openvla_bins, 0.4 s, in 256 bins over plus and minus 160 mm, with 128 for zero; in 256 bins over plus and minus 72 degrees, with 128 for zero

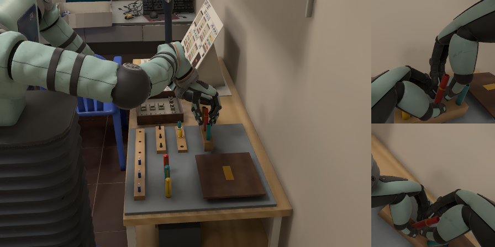R 57 -29 1221, -1 88 47, 100 -2 5, 18, tips 12 25 104, 20 54 105, 5 55 106. L 59 -6 1240, 7 90 -43, -100 4 -8, 17, tips 12 -25 104, 20 -54 105, 6 -54 106. Base. Camera 661, 0 -88 -48

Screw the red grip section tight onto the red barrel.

128 129 127 128 57 89 60 128 128 128 128 128 128 128 127 127 128 128 128 128 128 128 56 128 128 128 128 128 128 128 127 127 128 128 128
